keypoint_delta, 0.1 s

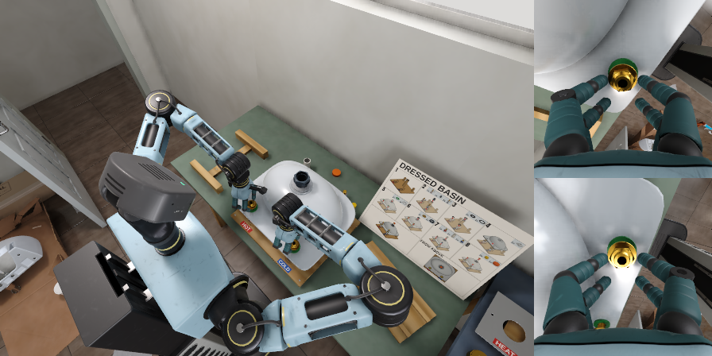R 11 859 354, 0 100 0, -53 0 -85, 37, tips 19 -27 131, 19 27 131, -19 26 131, -19 -26 131. L -140 861 514, 0 100 0, -34 0 -94, 38, tips 18 27 132, 19 -27 131, -19 -26 131, -19 26 131. Base. Camera 1013, -6 81 58, 100 7 0

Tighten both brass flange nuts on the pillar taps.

R498499488464501505535501497t500500500i500500500m500500500r500500500 L501500488533500504464500497t500500500i500500500m500500500r500500500 B500500500
